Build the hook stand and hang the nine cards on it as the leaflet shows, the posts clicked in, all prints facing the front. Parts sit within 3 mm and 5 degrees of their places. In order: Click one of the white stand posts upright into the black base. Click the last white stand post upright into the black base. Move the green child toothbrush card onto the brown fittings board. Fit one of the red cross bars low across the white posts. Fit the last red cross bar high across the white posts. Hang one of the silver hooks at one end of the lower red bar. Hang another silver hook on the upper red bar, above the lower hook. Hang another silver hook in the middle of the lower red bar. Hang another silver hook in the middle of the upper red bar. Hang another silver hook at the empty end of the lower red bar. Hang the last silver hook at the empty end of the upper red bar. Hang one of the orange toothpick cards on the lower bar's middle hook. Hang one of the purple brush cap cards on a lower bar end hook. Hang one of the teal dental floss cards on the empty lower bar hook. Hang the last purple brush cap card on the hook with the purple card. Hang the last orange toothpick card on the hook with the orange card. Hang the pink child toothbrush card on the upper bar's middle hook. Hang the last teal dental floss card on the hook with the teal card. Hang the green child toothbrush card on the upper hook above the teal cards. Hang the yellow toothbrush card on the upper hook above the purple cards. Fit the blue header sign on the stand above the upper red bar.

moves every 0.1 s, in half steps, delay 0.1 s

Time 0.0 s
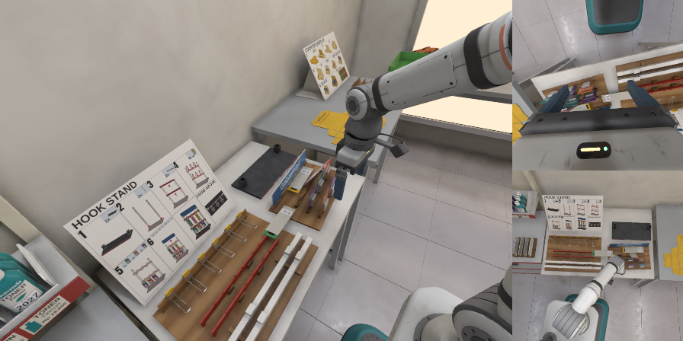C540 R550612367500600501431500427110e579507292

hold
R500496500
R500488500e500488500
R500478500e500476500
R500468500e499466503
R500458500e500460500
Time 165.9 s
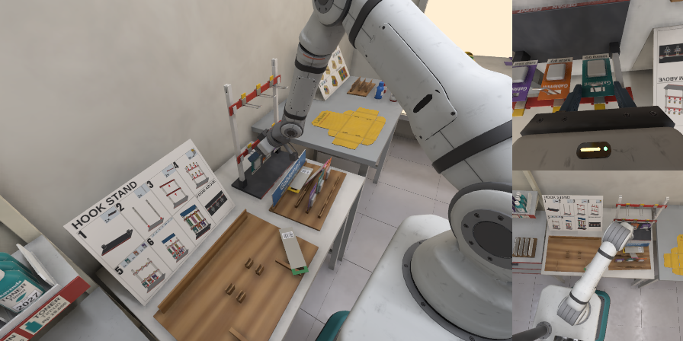C540 R486632436445574539442500419059e535507374

hold
R500500500500500500511
hold
R500498500
hold
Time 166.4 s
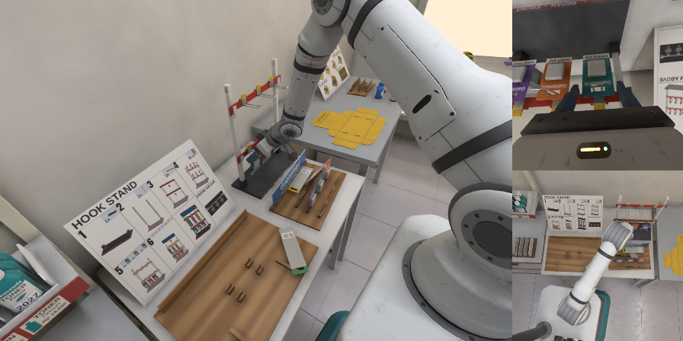C540 R485632436445574539442500418070e535507374

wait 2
R507492496
R515482490
R531474478
R548472467
R567480452500498500500
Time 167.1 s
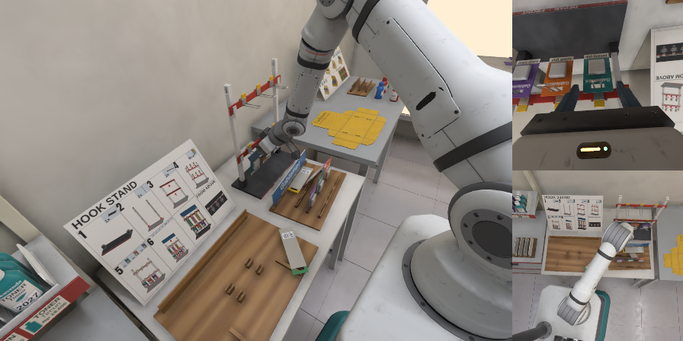C540 R489629434445574539442500419070e537503372

R579492442499496498500
R585502436
R586506434
R588506433498498501500
R585508433498496501500
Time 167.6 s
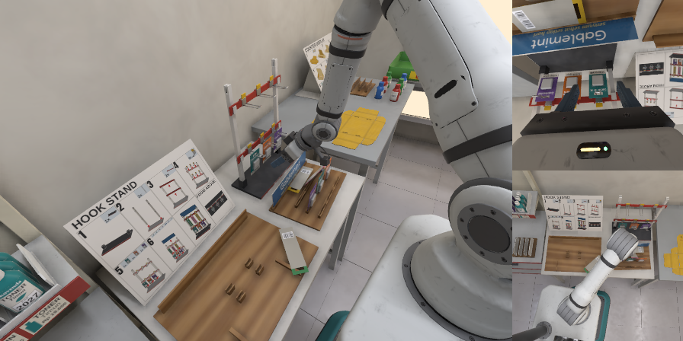C540 R510627419445574538443501418070e549495370

R583512434499496498500
R582516435
R579522439500498500500
R574532442498496501500
R554546455
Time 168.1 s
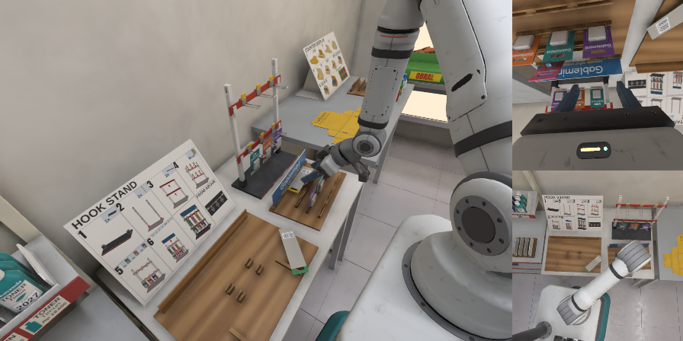C540 R535632400444575536446500416070e570497374

R531554470499498498500
R508546487
R499530498
R497514502
hold
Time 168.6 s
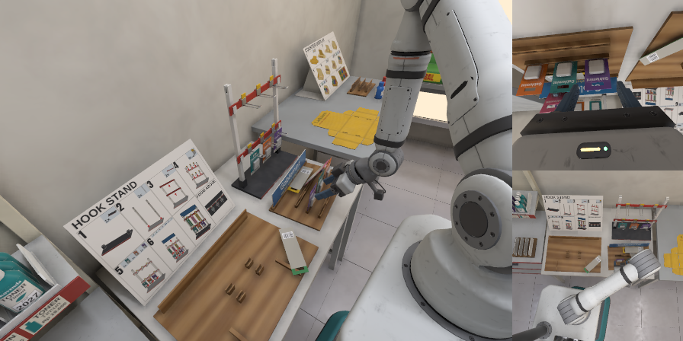C540 R540642395444575535447500415070e574506380

hold
R500500500
hold
R495504503500498500500
R488508508
R480516513
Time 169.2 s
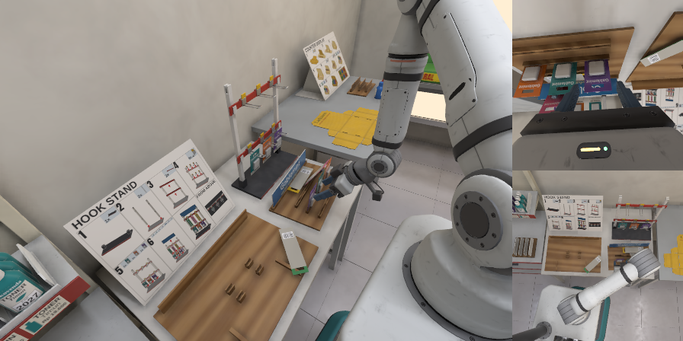C540 R539644395444575535448500415070e573507380

R475522516
R478518514
R487512509
R495506503
R498502501
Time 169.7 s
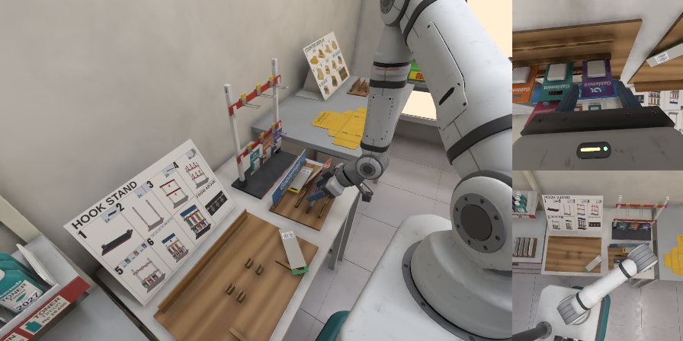C540 R534648398444575535448500415070e568511383

hold
R500498500500500500497
hold
hold
R500500500500500500497
hold
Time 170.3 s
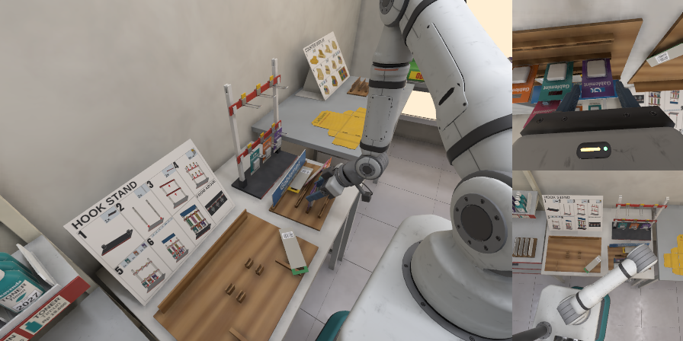C540 R534648398444575535448500415067e568512383

R500500500500500500497
hold
R500500500500500500497
hold
R500500500500500500497
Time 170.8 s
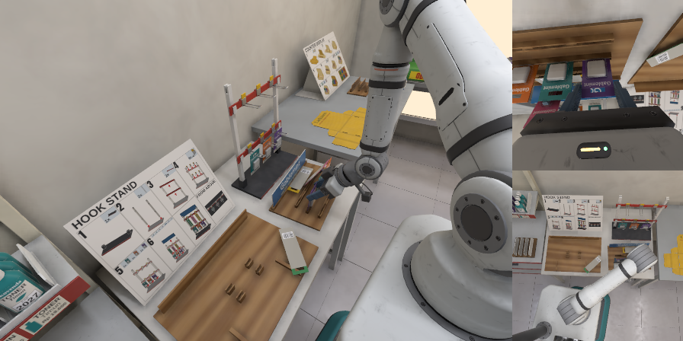C540 R534648398444575535448500415059e568512383

hold
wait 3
R502490499
R502478499
R502458499
R501440504
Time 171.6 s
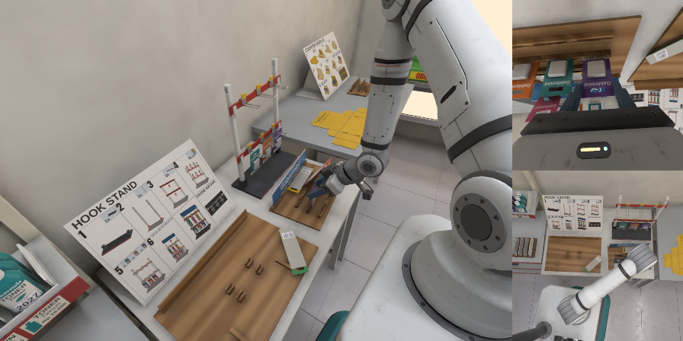C540 R534645398444575535448500415059e568509382

R496430524500502500500
R491430549
R488442573501502502500
R487458590501502502500
R488470599
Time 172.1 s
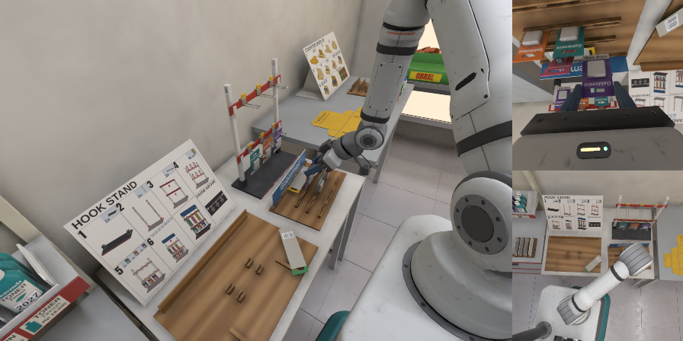C540 R532628410444575536446500416059e567494372

R487478601500502500500
R487486601501504502500
R486492600
R487496597
R486498592500502500500
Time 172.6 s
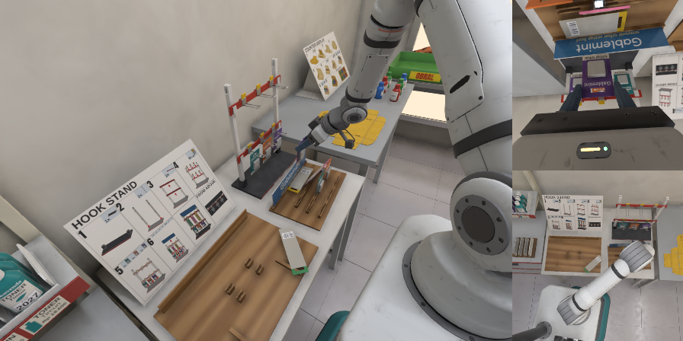C540 R528624437444574537445500417059e565497374

R484504589503504501500
R482512583503504501500
R481524570
R481530555501502502500
R484528534
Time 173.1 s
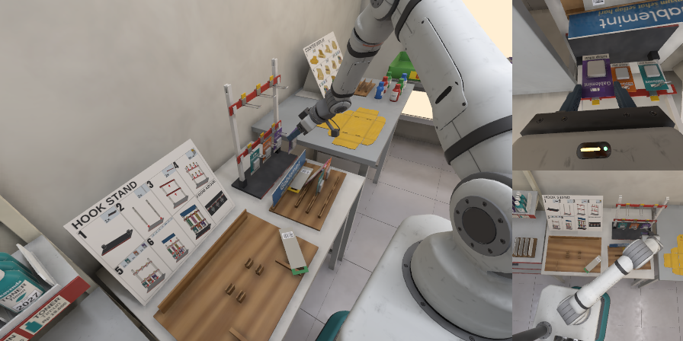C540 R524627459444574538443500418059e562508381

R489520517
R496510505
R498502501500502500500
hold
hold
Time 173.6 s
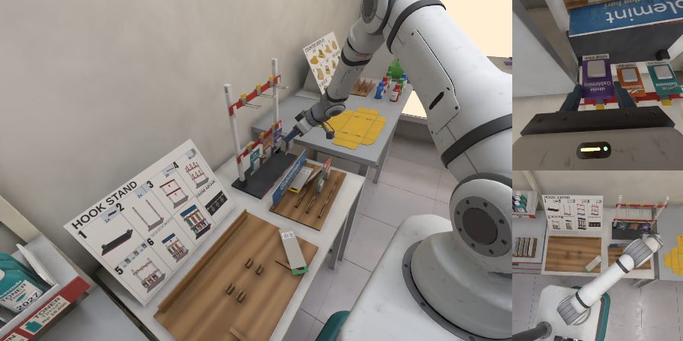C540 R521631463444573539442500418059e560515384

R497498502
R492498505
R488498508
R487498509
R488500510
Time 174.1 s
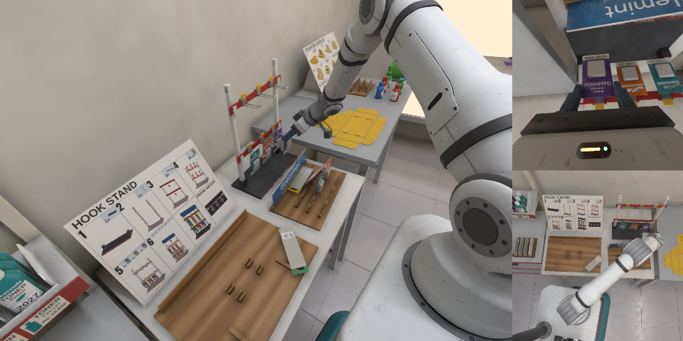C540 R519630464444573539442500418059e559515384

R488502510
R485504510
R483504511
R483504511
R486504511
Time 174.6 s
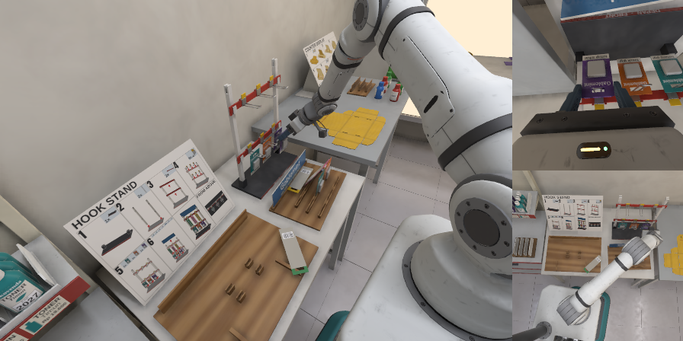C540 R515631467444573539442500418059e557517385

R491502508
hold
hold
hold
R497500502
R494500506
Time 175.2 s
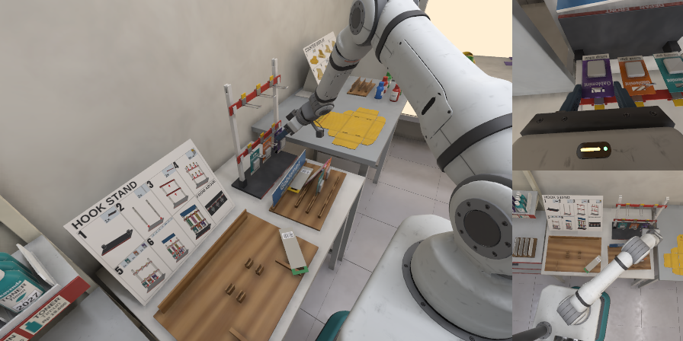C540 R514632468444573539442500418059e556519385

hold
R498500501500500500511
hold
hold
hold
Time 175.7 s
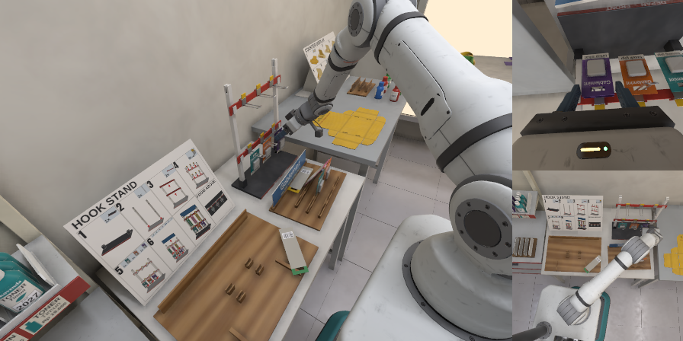C540 R513632469444573539442500418070e555520386

hold
hold
R507492496
R514484489
R531474478
R548470467
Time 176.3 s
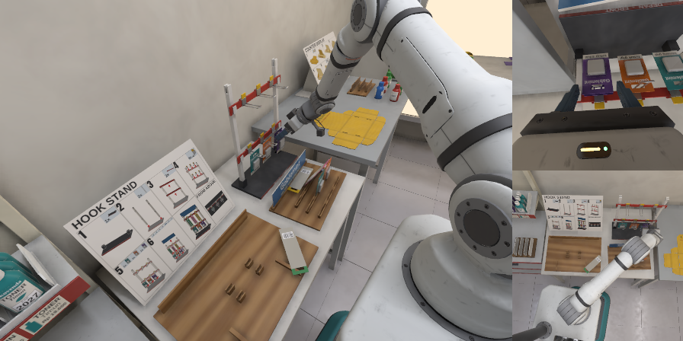C540 R515630467444573539442500418070e556518385

R567474452500498500500
R578484437499496498500
R582490432
R581492430499498498500
R581496430499496498500
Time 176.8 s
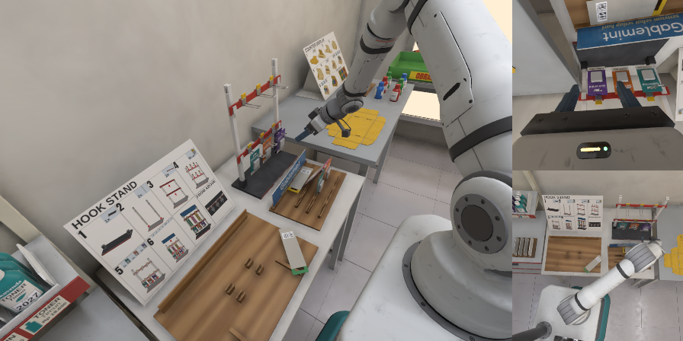C540 R534625453444574538444500417070e567506380

R581496430
R580504432
R575514432497498499500
R565532439497496499500
R553550449499496498500
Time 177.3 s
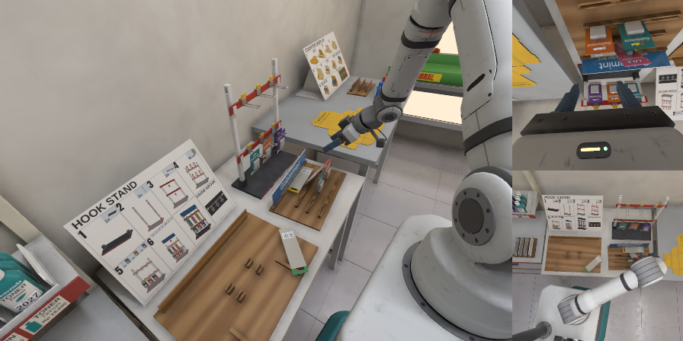C540 R556626434444575536445500416070e581499374

R530566469
R510568486499498498500
R499552498
R496532501
R496514501
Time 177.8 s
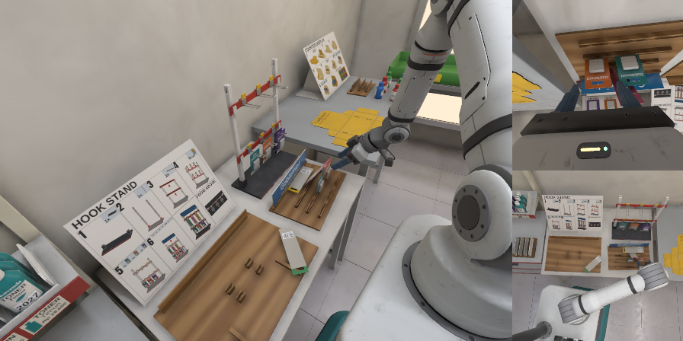C540 R561642429444575535447500415070e588509379

hold
hold
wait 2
R496504505
R491510508
R483516514500498500500
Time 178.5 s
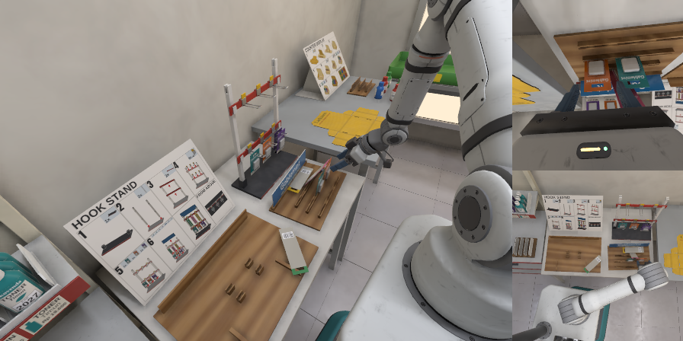C540 R560643429444575535447500415070e588511381

R477520515
R478520514
R485514510
hold
hold
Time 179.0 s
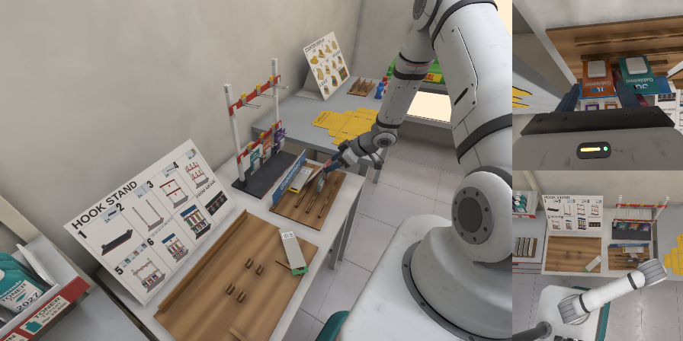C540 R555648433444575534448500415070e584516384

R499498498501500502497
R499500498501500502496
R500500500
R500500500500500500497
hold
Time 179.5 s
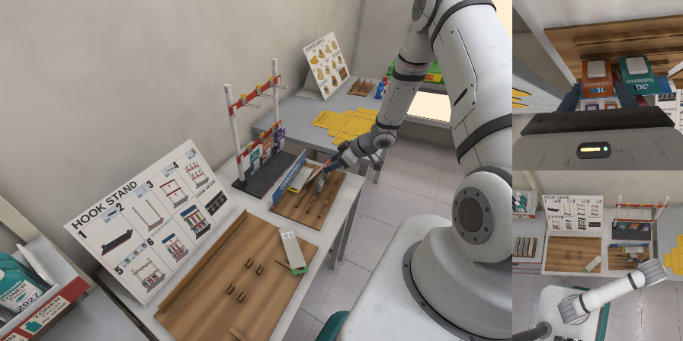C540 R555648433443575535448500415066e584516384

R500500500500500500497
hold
R500498500500500500497
hold
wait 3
R502490499
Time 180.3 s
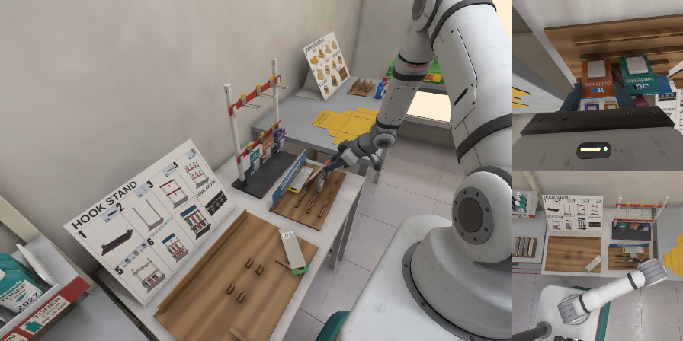C540 R555648433443575535448500415059e584516384

R503478501
R509468511
R515462523
R516458540500502500500
R504456547
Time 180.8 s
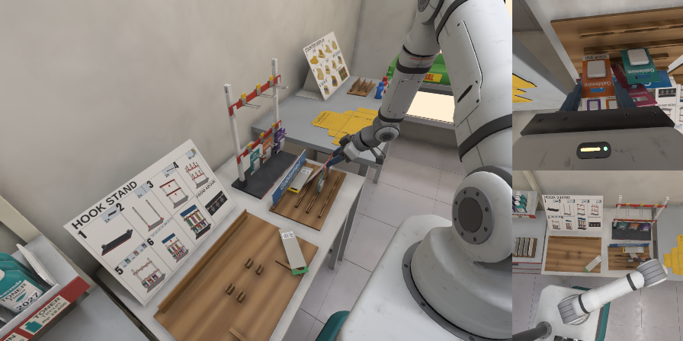C540 R557641435443575535448500415059e585511381

R473456539501504502500
R440458522
R415462505501502502500
R402468492501502502500
R399478487
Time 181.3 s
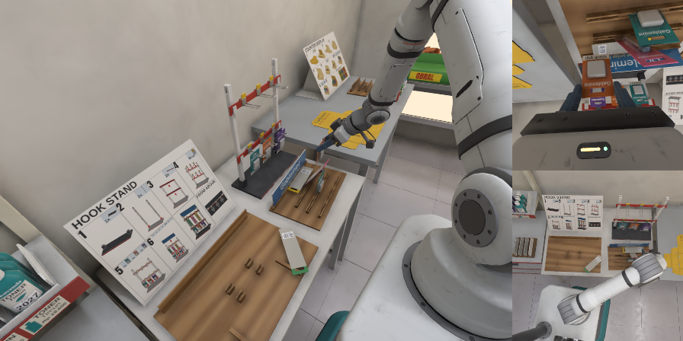C540 R547630443443574536446500416059e577505379

R401486491500502500500
R405494500501504502500
R411500506
R423510514501502502500
R435518521
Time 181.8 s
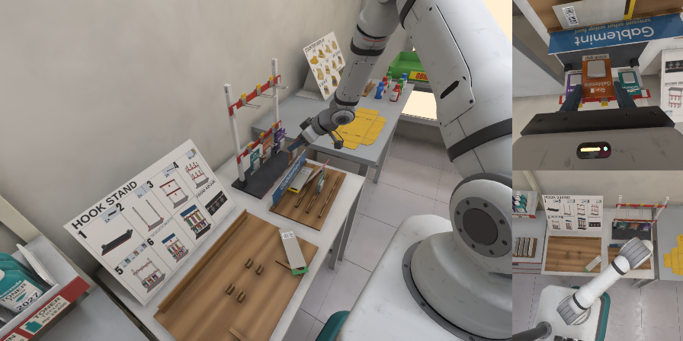C540 R520627441444573538443500418059e559502377

R454518518
R474514512500502500500
R490504507
hold
R500500500
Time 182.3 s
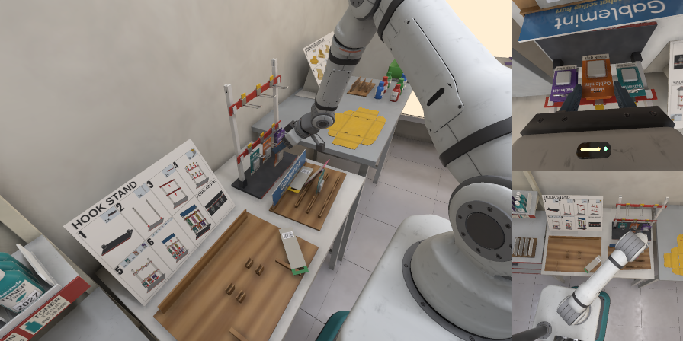C540 R509631445444573539442500418059e552507379

R500500500
hold
R496498505503500501500
R493498507
R489500509
R488500510
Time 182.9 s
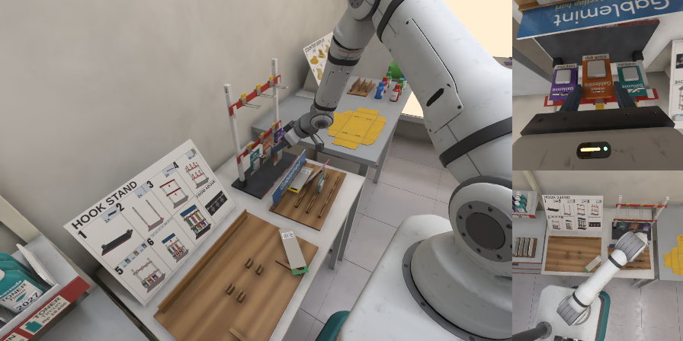C540 R508631446444572540442500418059e551507379

R488500510
R487502509
R485504510
R485506510
R484504513
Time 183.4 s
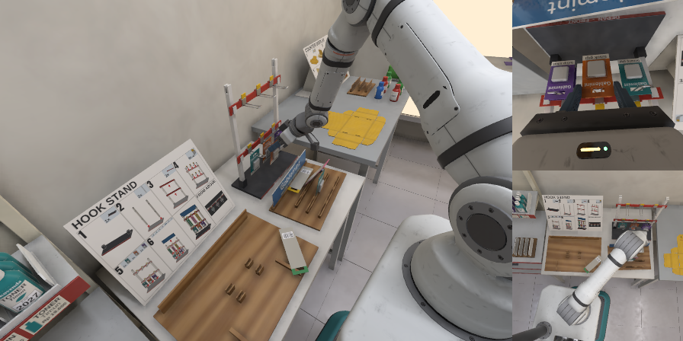C540 R505631449444572540442500418059e549509379

R486502511
R490500507
hold
hold
hold
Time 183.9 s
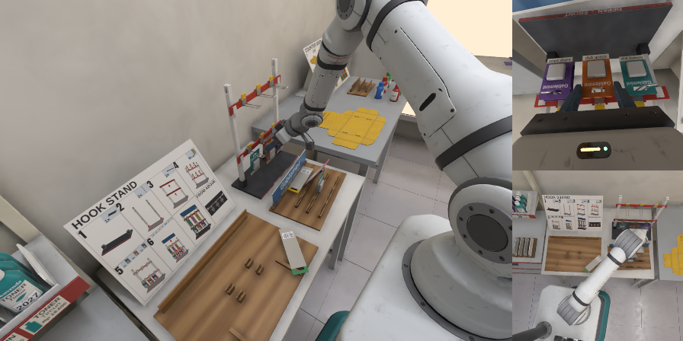C540 R502632451444572540442500418059e547511380

R498500501
R497502502
R495502503
R495502503
hold
R499500498500500500511
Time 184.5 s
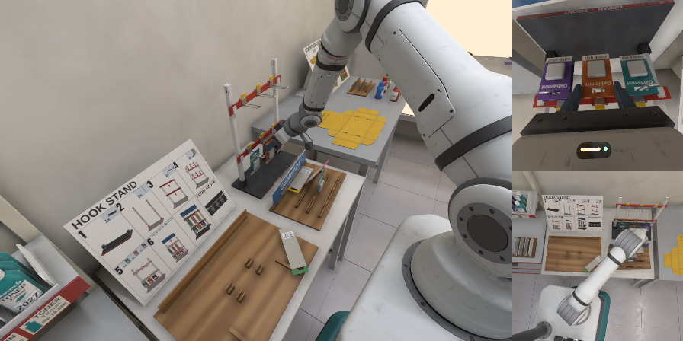C540 R501632452444572540442501418059e547512380

hold
hold
hold
hold
hold
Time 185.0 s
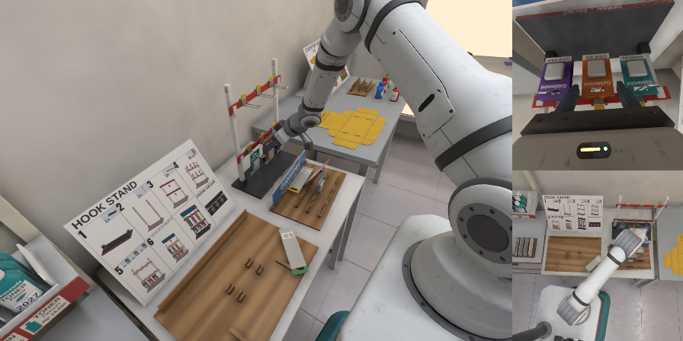C540 R501632452444572540442501418070e547512380

R507492496
R515482490501500502497
R532472479503500505500
R548468467507498510497
R566478455513498516500
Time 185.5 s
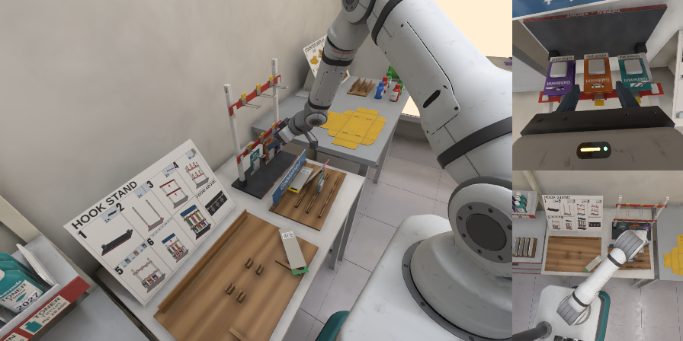C540 R505628448442570541442500418064e549508379

R577488445518498520497
R583496441520500523500
R585498440519498526500
R586500437519498526500
R586502437518498524500
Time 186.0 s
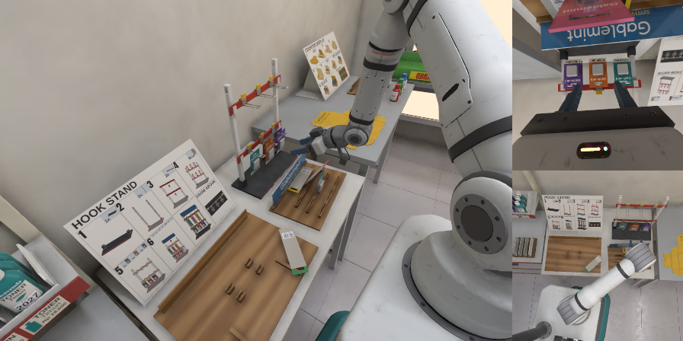C540 R527626433429550550443503418061e567506380

R584504438519498526500
R582506439520498527500
R578512444520498527500
R567516449523498528500
R546522465522498526500
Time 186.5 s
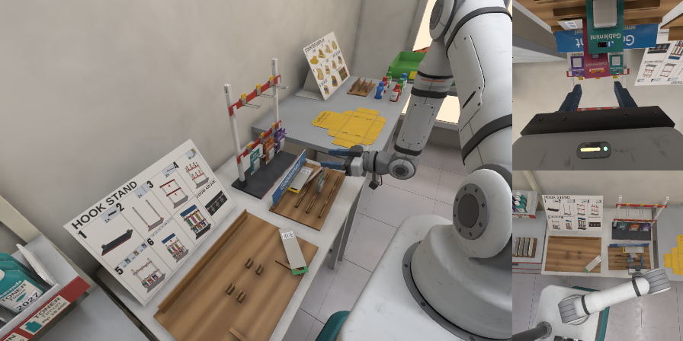C540 R549628417420522556444504418061e594521383

R526526481517498522500
R506524494511498514500
R494518502508500509500
hold
R498504501
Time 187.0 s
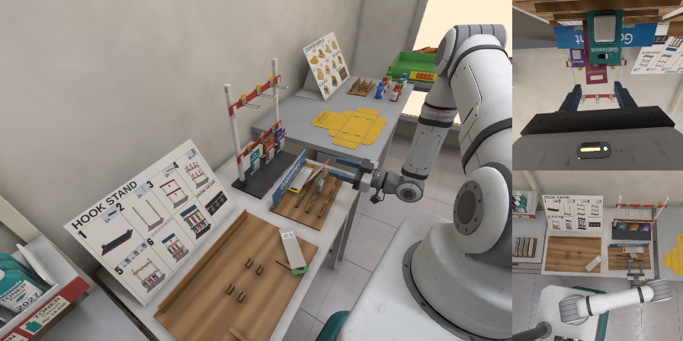C540 R554634414417502556444506418061e605540385

hold
R500500500
hold
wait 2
R499498503
hold
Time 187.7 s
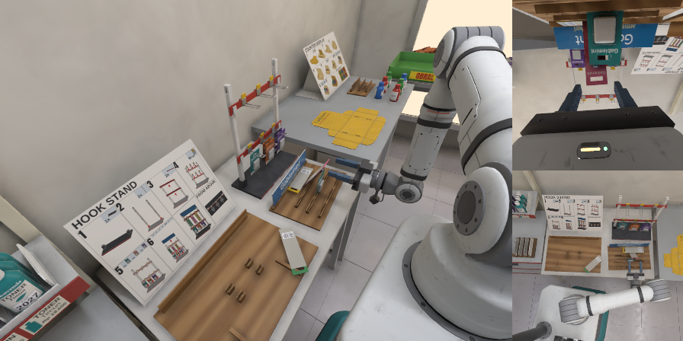C540 R554634414418502557444506418061e604540386

hold
hold
R493500504
R485500510
R476502518500498500500
R471500521
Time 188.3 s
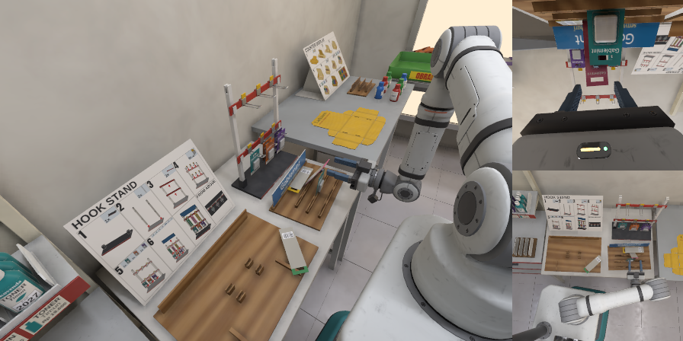C540 R552634415418502557444506418061e602540386

R474500519
R483500514
R492500505
hold
hold
